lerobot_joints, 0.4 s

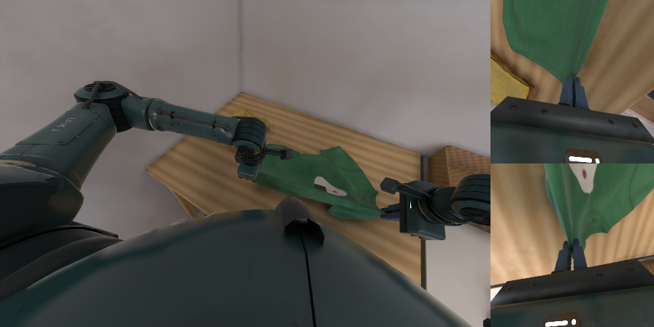R joints 99 82 -119 136 62 -68 -25, 348 -311 848, 26 -2 -96, 96 -8 26, 6. L joints 78 30 -95 119 60 -84 -4, 398 64 844, 27 -3 -96, -96 8 -27, 3. Torso joints 357. Base. Head 14 53. Camera 102 18 1277, 59 15 -79, 25 -97 0
{"right_j1.pos": 99.0, "right_j2.pos": 81.6, "right_j3.pos": -119.4, "right_j4.pos": 135.6, "right_j5.pos": 61.7, "right_j6.pos": -67.7, "right_j7.pos": -24.9, "right_grip.pos": 6, "left_j1.pos": 78.3, "left_j2.pos": 30.3, "left_j3.pos": -95.0, "left_j4.pos": 119.0, "left_j5.pos": 60.4, "left_j6.pos": -83.9, "left_j7.pos": -3.8, "left_grip.pos": 2, "t1.pos": 356.7, "forward.pos": 0.0, "left.pos": 0.0, "turn_left.pos": 0.0, "pan.pos": 14.2, "tilt.pos": 52.6}

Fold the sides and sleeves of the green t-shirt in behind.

{"right_j1.pos": 103.1, "right_j2.pos": 81.0, "right_j3.pos": -124.0, "right_j4.pos": 135.7, "right_j5.pos": 61.9, "right_j6.pos": -67.3, "right_j7.pos": -24.3, "right_grip.pos": 6, "left_j1.pos": 79.0, "left_j2.pos": 30.2, "left_j3.pos": -95.8, "left_j4.pos": 119.0, "left_j5.pos": 61.1, "left_j6.pos": -83.4, "left_j7.pos": -3.4, "left_grip.pos": 0, "t1.pos": 356.4, "forward.pos": 0.1, "left.pos": 0.1, "turn_left.pos": 0.0, "pan.pos": 14.2, "tilt.pos": 52.6}
